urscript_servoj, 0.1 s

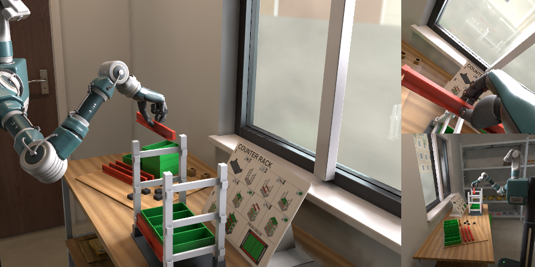R joints 44 53 -12 114 63 -88 14, 545 -250 380, 17 7 -98, 93 31 18, 5, tips 15 36 124, 24 56 125, 6 57 125, -10 43 56, -22 42 51. Torso joints 731. Base. Camera 394 -1628 776, 21 93 -30, 98 -21 2
servoj([0.7716, 0.9238, -0.2073, 1.9976, 1.1020, -1.5345, 0.2515])
rq_move(241)
set_thumb([0.015, 0.036, 0.124])
set_index([0.024, 0.056, 0.125])
set_middle([0.006, 0.057, 0.125])
set_ring([-0.010, 0.043, 0.056])
set_little([-0.022, 0.042, 0.051])
set_torso([0.731])
set_base([0.000, 0.000, 0.0000])

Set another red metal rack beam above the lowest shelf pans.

servoj([0.7738, 0.9769, -0.1686, 1.8286, 1.1370, -1.4946, 0.1182])
rq_move(255)
set_thumb([0.017, 0.052, 0.119])
set_index([0.022, 0.048, 0.122])
set_middle([0.006, 0.051, 0.122])
set_little([-0.021, 0.042, 0.051])
